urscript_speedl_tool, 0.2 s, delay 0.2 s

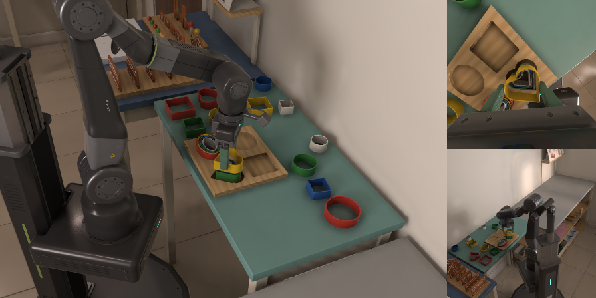R 45 807 950, 0 100 0, -27 0 -96, 68. Base. Camera 877, 3 64 77, 100 -4 0

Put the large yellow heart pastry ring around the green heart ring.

speedl(in_tool([0.001, -0.002, 0.068, 0.00, 0.00, 0.00]), a=5)
rq_move(120)
set_base([0.000, 0.000, 0.00])
